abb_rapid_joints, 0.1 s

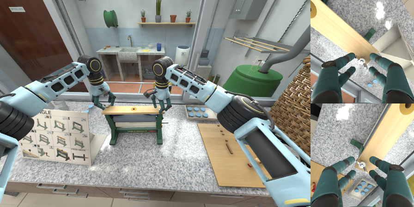R joints 87 10 -72 65 80 -104 23, 551 -36 254, 1 0 -100, 87 50 1, 32, tips 18 -24 131, 19 24 131, -19 24 131, -19 -24 131. L joints 94 38 -84 66 90 -99 -22, 583 266 254, -1 -1 -100, -64 77 0, 31, tips 19 24 131, 19 -24 131, -19 -24 131, -19 24 131. Torso joints 841. Base. Camera 140 0 631, 76 -1 -65, -2 -100 0
T_ROB_R: MoveAbsJ [87.3,10.1,-72.4,64.7,79.7,-103.7,22.8], vmax, fine, tool0;
T_ROB_R: g_MoveTo 31.6;
T_ROB_R: Set_thumb [18.4,-24.0,131.3];
T_ROB_R: Set_index [18.6,23.8,130.5];
T_ROB_R: Set_middle [-18.6,24.4,130.7];
T_ROB_R: Set_ring [-18.6,-23.7,131.0];
T_ROB_L: MoveAbsJ [93.9,38.2,-83.8,66.4,89.7,-99.1,-22.1], vmax, fine, tool0;
T_ROB_L: g_MoveTo 31.3;
T_ROB_L: Set_thumb [18.6,23.7,131.1];
T_ROB_L: Set_index [18.6,-23.8,131.4];
T_ROB_L: Set_middle [-18.6,-23.8,130.7];
T_ROB_L: Set_ring [-18.6,24.2,130.6];
Set_torso [841.4];
Set_base [0.0,0.0,0.0];

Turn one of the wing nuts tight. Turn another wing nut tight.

T_ROB_R: MoveAbsJ [88.3,10.8,-74.5,65.6,81.3,-102.5,-12.0], vmax, fine, tool0;
T_ROB_R: g_MoveTo 23.3;
T_ROB_R: Set_thumb [18.4,-19.7,131.2];
T_ROB_R: Set_index [18.6,20.2,130.5];
T_ROB_R: Set_middle [-18.6,20.9,130.7];
T_ROB_R: Set_ring [-18.6,-19.2,131.0];
T_ROB_L: MoveAbsJ [94.7,38.5,-85.3,66.7,90.7,-98.1,15.4], vmax, fine, tool0;
T_ROB_L: g_MoveTo 21.2;
T_ROB_L: Set_thumb [18.6,19.4,131.1];
T_ROB_L: Set_index [18.6,-18.4,130.4];
T_ROB_L: Set_middle [-18.6,-20.2,130.8];
T_ROB_L: Set_ring [-18.6,20.6,130.6];
Set_torso [842.8];
